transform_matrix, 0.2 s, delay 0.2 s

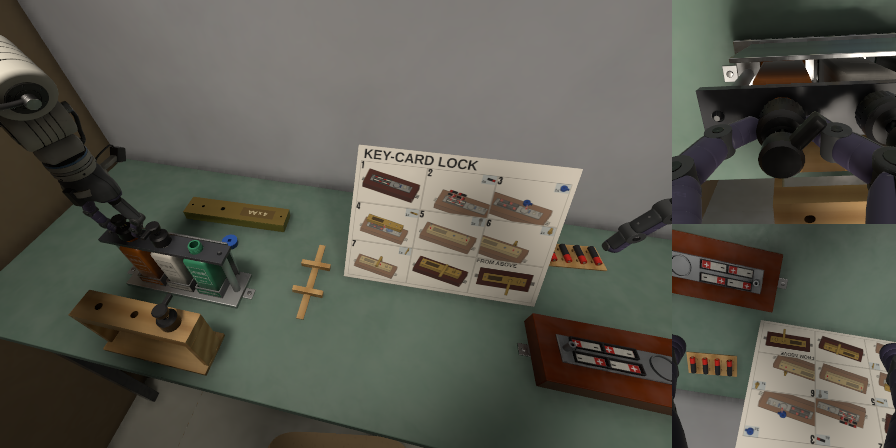R 310 -356 374, 0 0 -100, 0 100 0, 126, tips 0 -74 146, 0 74 147. L 459 429 175, 2 0 -100, -17 -99 0, 26, tips 0 21 146, 0 -22 146. Base. Head 3 49. Camera 94 4 634, 66 3 -75, 5 -100 0
right matrix: -1.000 0.001 -0.002 0.310 0.001 1.000 0.001 -0.356 0.002 0.000 -1.000 0.374; gripper: 0.126; thumb: 0.000 -0.074 0.146; index: 0.000 0.074 0.147
left matrix: 0.986 -0.168 0.018 0.459 -0.168 -0.986 0.000 0.429 0.017 -0.003 -1.000 0.175; gripper: 0.026; thumb: 0.000 0.021 0.146; index: 0.000 -0.022 0.146
base: 0.000 0.000 0.000
head: 0.050 0.852

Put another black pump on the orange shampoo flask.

right matrix: -1.000 0.001 -0.002 0.310 0.001 1.000 0.001 -0.356 0.002 0.001 -1.000 0.374
left matrix: 0.986 -0.168 0.008 0.459 -0.168 -0.986 0.000 0.429 0.008 -0.001 -1.000 0.174; gripper: 0.028; thumb: 0.000 0.023 0.146; index: 0.000 -0.025 0.146
